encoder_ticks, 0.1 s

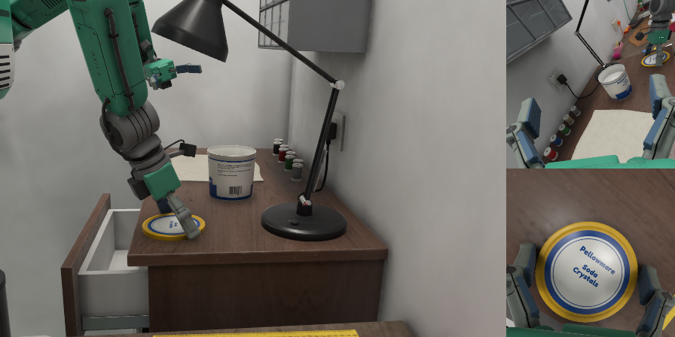R joints 124 21 17 120 39 20 106, 490 -241 857, 38 16 -91, 38 -92 0, 111. L joints 127 -17 -32 122 -62 114 -173, 498 199 1098, 45 -89 -7, -86 -41 -31, 116. Torso joints 335. Camera 472 -1050 1186, 18 95 -26, 98 -18 4
3460,2288,2246,3413,2490,2277,3252,111,3495,1849,1686,3435,1338,3340,81,116,335

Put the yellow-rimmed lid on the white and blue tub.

3456,2292,2249,3411,2485,2280,3252,72,3495,1849,1686,3434,1338,3340,82,116,335
